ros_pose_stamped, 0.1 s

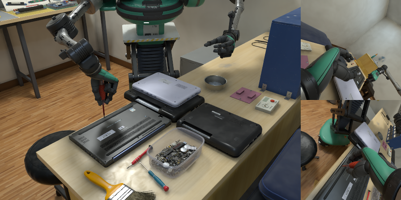R 528 -228 88, 17 -7 -98, -74 65 -17, 9, tips 15 33 124, 23 58 125, 5 56 125, -10 43 56, -22 42 51. L 363 212 207, 37 -93 -2, -93 -36 -3, 42, tips 15 -18 124, 23 -75 126, 6 -75 125, -10 -40 66, -21 -39 60. Base. Camera 1373 -137 584, -85 8 -51, 11 99 -2
right_pose: {position: {x: 0.5281, y: -0.2279, z: 0.0884}, orientation: {x: -0.414, y: 0.906, z: -0.065, w: 0.061}}
right_gripper: {position: 0.0094}
right_thumb: {thumb_x: 0.0150, thumb_y: 0.0327, thumb_z: 0.1241}
right_index: {index_x: 0.0234, index_y: 0.0585, index_z: 0.1251}
right_middle: {middle_x: 0.0054, middle_y: 0.0557, middle_z: 0.1248}
right_ring: {ring_x: -0.0098, ring_y: 0.0435, ring_z: 0.0558}
right_little: {little_x: -0.0216, little_y: 0.0423, little_z: 0.0505}
left_pose: {position: {x: 0.3627, y: 0.2116, z: 0.2068}, orientation: {x: 0.584, y: -0.412, z: 0.585, w: 0.385}}
left_gripper: {position: 0.0418}
left_thumb: {thumb_x: 0.0145, thumb_y: -0.0181, thumb_z: 0.1245}
left_index: {index_x: 0.0232, index_y: -0.0749, index_z: 0.1256}
left_middle: {middle_x: 0.0059, middle_y: -0.0749, middle_z: 0.1254}
left_ring: {ring_x: -0.0102, ring_y: -0.0404, ring_z: 0.0661}
left_little: {little_x: -0.0214, little_y: -0.0388, little_z: 0.0596}
base: {forward: 0.0000, left: 0.0000, turn_left: 0.000}

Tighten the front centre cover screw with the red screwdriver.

right_pose: {position: {x: 0.5291, y: -0.2289, z: 0.0860}, orientation: {x: -0.259, y: 0.962, z: -0.070, w: 0.049}}
right_gripper: {position: 0.0006}
right_thumb: {thumb_x: 0.0165, thumb_y: 0.0487, thumb_z: 0.1191}
right_index: {index_x: 0.0218, index_y: 0.0490, index_z: 0.1221}
right_middle: {middle_x: 0.0055, middle_y: 0.0525, middle_z: 0.1238}
right_ring: {ring_x: -0.0099, ring_y: 0.0436, ring_z: 0.0557}
right_little: {little_x: -0.0212, little_y: 0.0424, little_z: 0.0505}
left_pose: {position: {x: 0.3632, y: 0.2113, z: 0.2067}, orientation: {x: 0.584, y: -0.412, z: 0.584, w: 0.385}}
left_gripper: {position: 0.0420}
left_thumb: {thumb_x: 0.0146, thumb_y: -0.0182, thumb_z: 0.1245}
left_middle: {middle_x: 0.0059, middle_y: -0.0750, middle_z: 0.1254}
left_ring: {ring_x: -0.0102, ring_y: -0.0405, ring_z: 0.0656}
left_little: {little_x: -0.0211, little_y: -0.0388, little_z: 0.0596}
